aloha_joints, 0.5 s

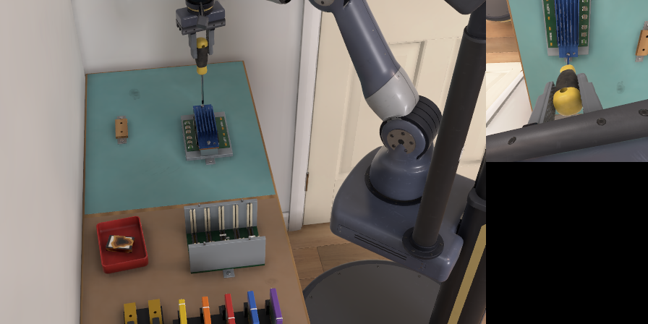R joints -1 42 54 0 84 36, 614 15 223, 1 0 -100, 57 82 1, 31. Torso joints 482. Base. Camera -256 1214 1245, 38 -61 -69, -85 -53 0
[-0.025, 0.727, 0.938, 0.004, 1.468, 0.630, 0.28, 0.482, 0.000, 0.000, 0.000]

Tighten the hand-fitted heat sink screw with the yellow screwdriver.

[-0.020, 0.732, 0.928, 0.002, 1.474, -0.558, 0.00, 0.482, 0.000, 0.000, 0.000]
